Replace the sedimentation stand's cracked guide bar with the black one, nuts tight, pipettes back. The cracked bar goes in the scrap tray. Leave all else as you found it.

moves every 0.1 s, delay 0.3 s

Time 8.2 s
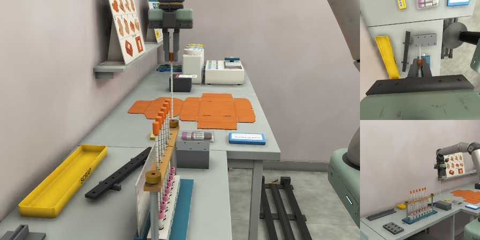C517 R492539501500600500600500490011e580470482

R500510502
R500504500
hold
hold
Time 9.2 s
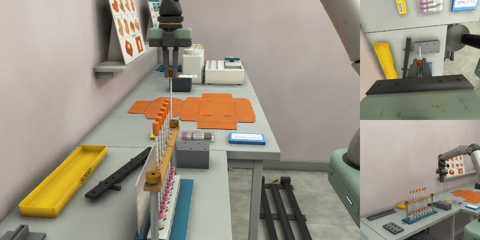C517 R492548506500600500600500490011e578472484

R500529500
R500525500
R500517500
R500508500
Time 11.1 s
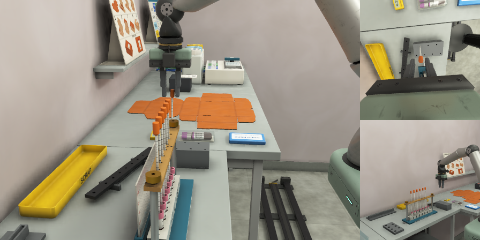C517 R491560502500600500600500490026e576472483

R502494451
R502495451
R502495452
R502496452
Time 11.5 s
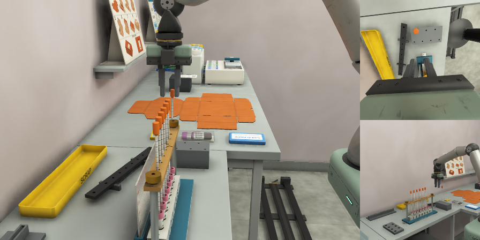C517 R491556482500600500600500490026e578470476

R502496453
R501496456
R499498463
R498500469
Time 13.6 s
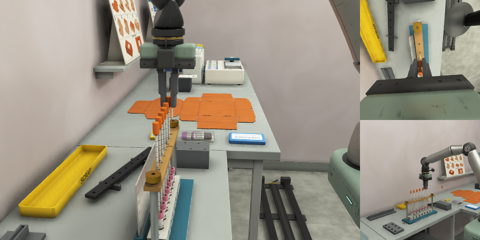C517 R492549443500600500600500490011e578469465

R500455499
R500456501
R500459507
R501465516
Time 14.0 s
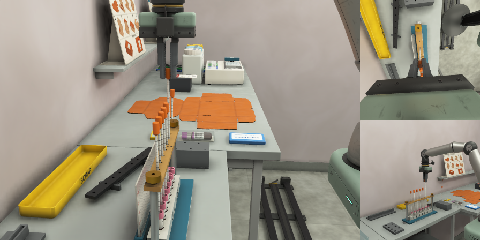C517 R492531443500600500600500490011e580468465

R503479530
R504491543
R505498550
R506503550
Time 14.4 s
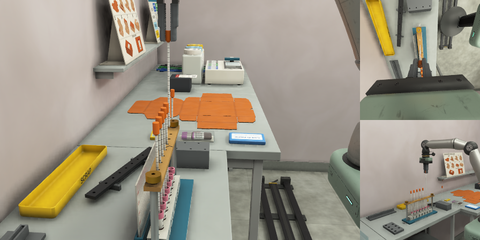C517 R492514448500600500600500490011e581468466

R509510547
R512517544
R516525540
R518531537
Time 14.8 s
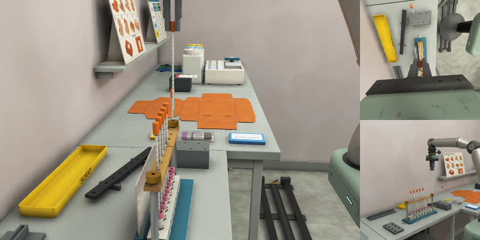C517 R495515470500600500600500490011e586466471

R520534534
R520534534
R519533533
R517532530
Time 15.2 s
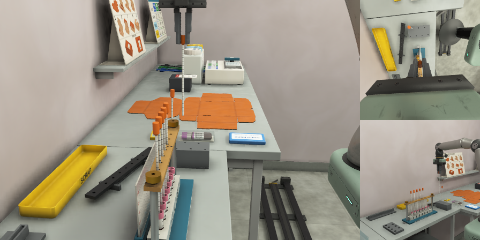C517 R502526487500600500600500490011e592464474

R513529522
R508524514
R503516506
R501509502
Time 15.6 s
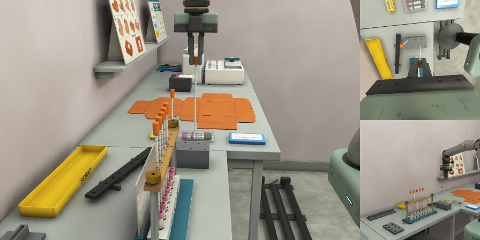C517 R510541501500600500599500490011e595463476

R500504500
hold
hold
hold
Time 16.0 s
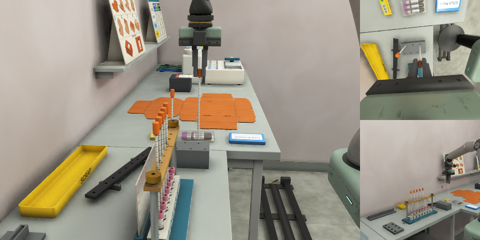C517 R511547503500600500600500490011e594463477

R500500501
R500502503
R500507502
R500514501
R500523500
R500530500
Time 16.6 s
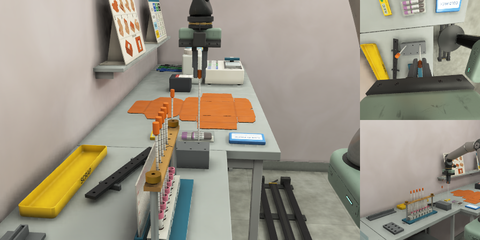C517 R511548504500600500600500490011e594464477

R500525500
R500516500
R501508500
hold
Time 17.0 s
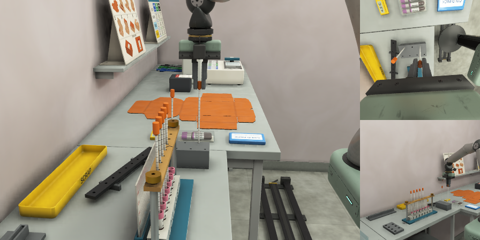C517 R511559504500600500600500490011e591465479

hold
hold
R499500500500500500515
hold
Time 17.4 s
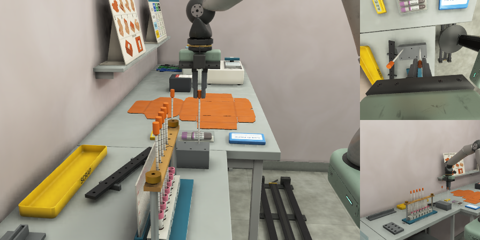C517 R511562504500600500600500490011e590465479

hold
hold
R500499499
R500496493
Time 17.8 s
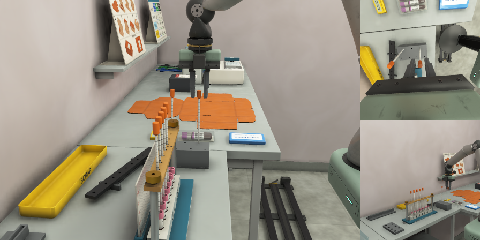C517 R511562504500600500600500490026e590465479

R498493484
R494491471
R489490460
R485491453
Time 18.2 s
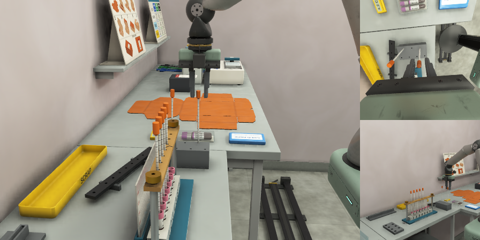C517 R511561502500600500600500490026e591465478

R483493450
R481495449
R482496449
R481496449
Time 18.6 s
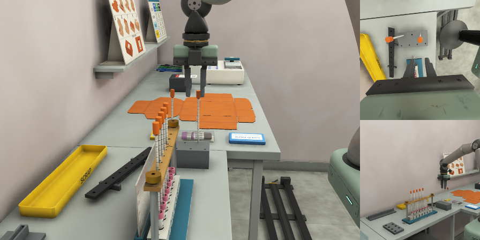C517 R506557484500600500600500490026e589465473

R481496449
R483497451
R485497453
R488497457
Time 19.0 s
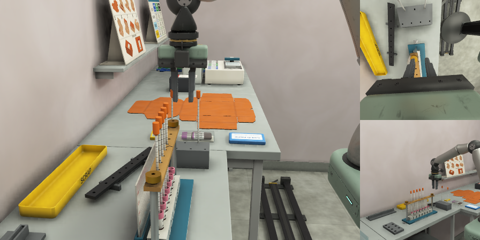C517 R498555461500600500600500490026e582467469

R492499463
R496500474
R498500485
R500500494
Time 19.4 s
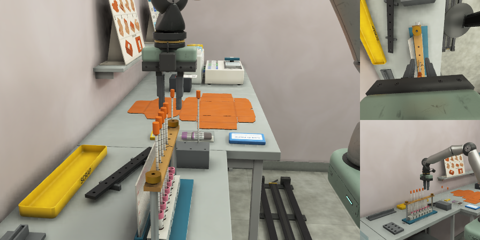C517 R492553441500600500600500490026e575470464

R500500498
hold
hold
R500500501500500500484
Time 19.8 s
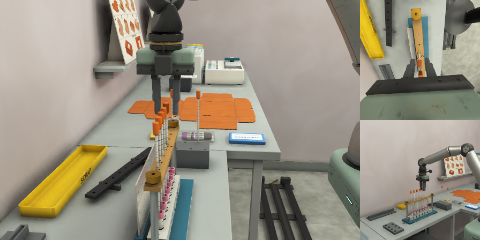C517 R491553435500600500600500490026e574471462

hold
R500500500
hold
R500497500
R500492500
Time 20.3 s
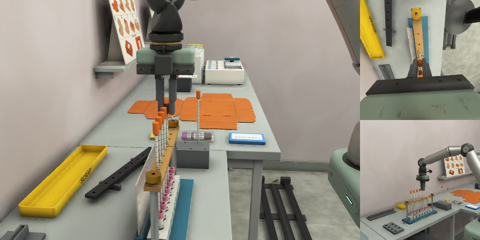C517 R491553435500600500600500490011e574471462

R500482500
R500471500
R500463500
R500458500
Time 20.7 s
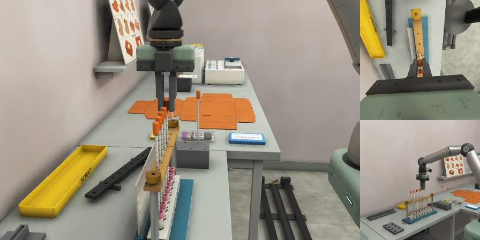C517 R491549435500600500600500490011e575471462

R500456500
R500455500
R500457503
R501462510
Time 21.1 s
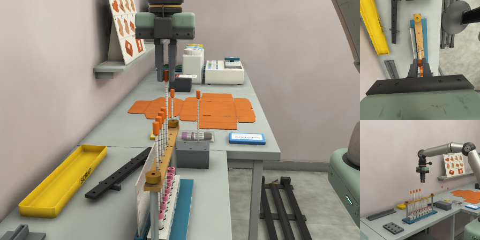C517 R491531435500600500600500490011e578469462

R502472521
R503485534
R504494544
R504499549
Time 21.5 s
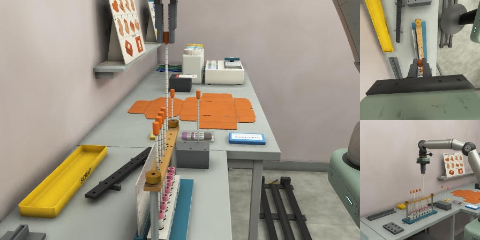C517 R491515440500600500600500490011e578469463

R505501549
R505503549
R506508547
R506515544
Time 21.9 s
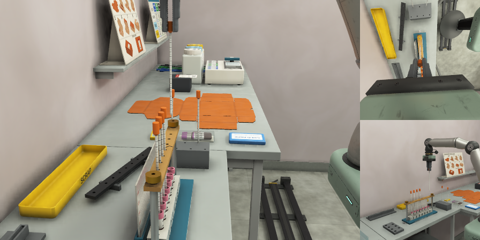C517 R493514461500600500600500490011e583467468

R507523541
R507529538
R508533536
R508534536
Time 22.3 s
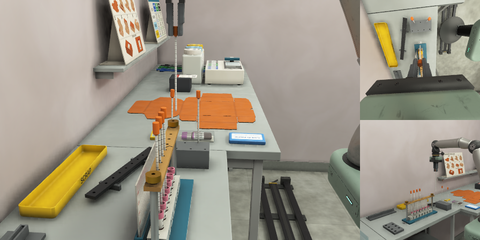C517 R496520480500600500600500490011e586466473

R508533535
R507532533
R506530526
R504526517
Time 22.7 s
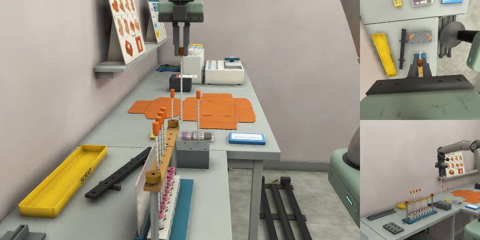C517 R500535496500600500600500490011e588466477

R502519508
R500511503
R500505501
R500502500
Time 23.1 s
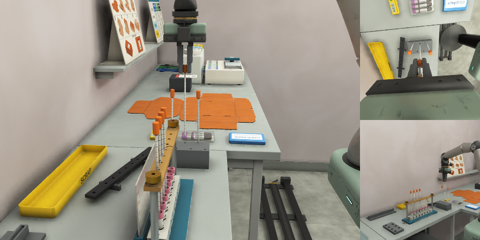C517 R501546504500600500600500490011e586467480

hold
hold
R500500500
R500502501
R500507501
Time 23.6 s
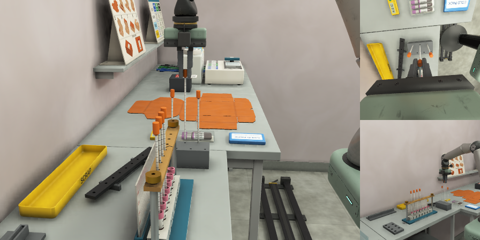C517 R501547505500600500600500490011e586467480

R500514500
R500523500
R500530500
R500526500
R500517500
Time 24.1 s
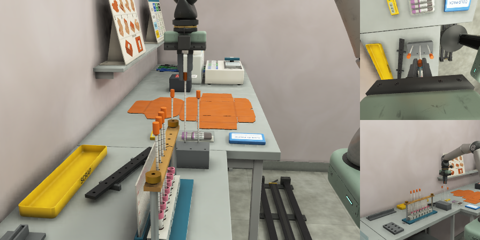C517 R501552505500600500600500490011e584468481

R500508500
hold
hold
R500500500500500500515
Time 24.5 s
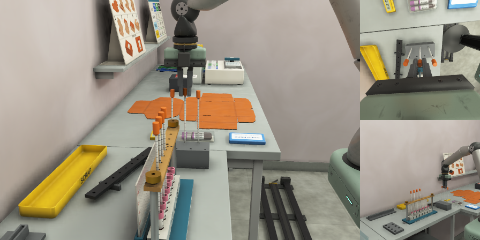C517 R501562505500600500600500490011e582469482

hold
hold
hold
R500499499
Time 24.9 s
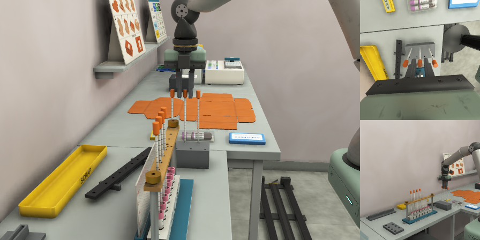C517 R501562505500600500600500490026e582469482

R500496494
R499494486
R497491474
R495490462
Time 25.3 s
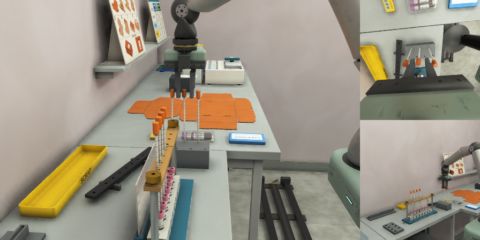C517 R501561503500600500600500490026e582469482

R493491453
R492494450
R492496450
R492496450
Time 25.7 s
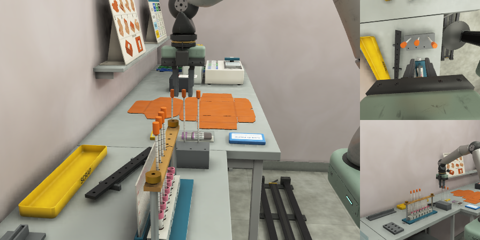C517 R499557488500600500600500490026e583467477

R492496449
R492496449
R492496449
R491496450
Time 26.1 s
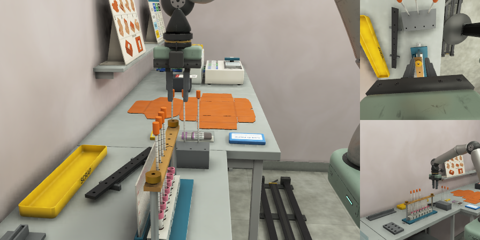C517 R496555466500600500600500490026e581468471

R492497452
R493497454
R495498459
R496499466
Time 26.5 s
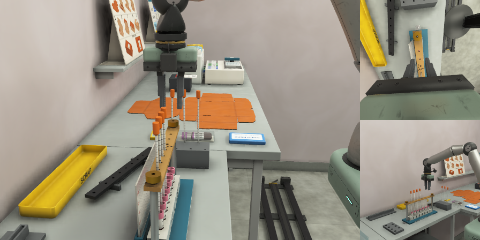C517 R492554444500600500600500490026e577470465

R497500477
R498500487
R500500494
hold
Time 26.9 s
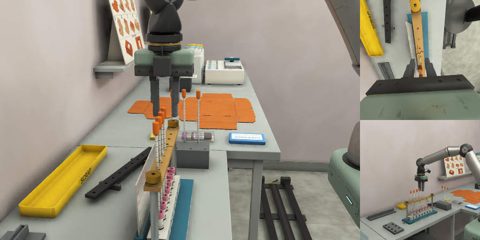C517 R490553429500600500600500490026e572472460

hold
hold
R500500500500500500484
hold
hold
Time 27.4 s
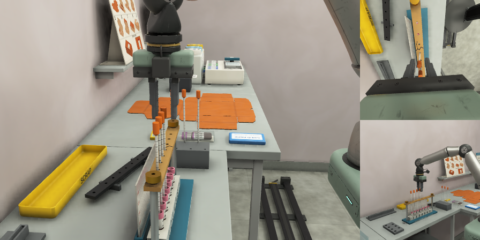C517 R490553427500600500600500490026e572472459

R500500500500500500497
hold
hold
R500497500
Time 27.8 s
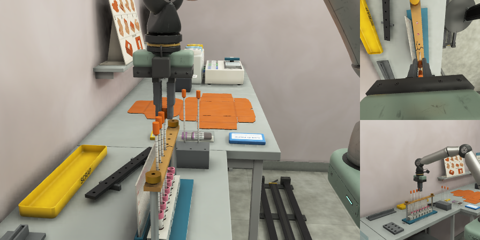C517 R490553427500600500600500490011e572472459

R500492500
R500483500
R499472500
R500463500
R500457500
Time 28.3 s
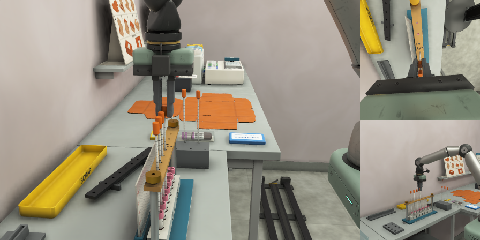C517 R490551427500600500600500490011e573472459

R500455500
R500455500
R500458504
R501462511
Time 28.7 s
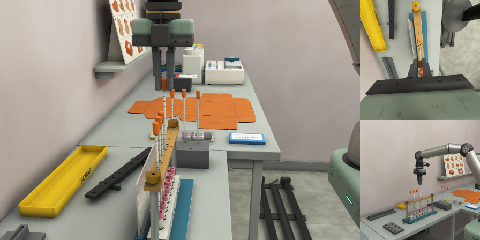C517 R490534427500600500600500490011e575471459

R502472523
R503485536
R504494546
R505499551
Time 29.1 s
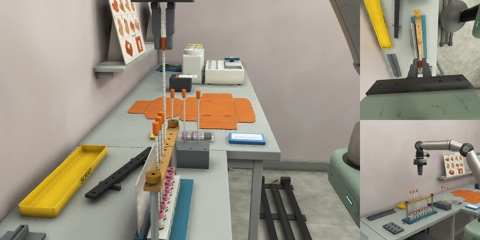C517 R491516431500600500600500490011e576470460

R505500552
R505501552
R507504550
R510508547
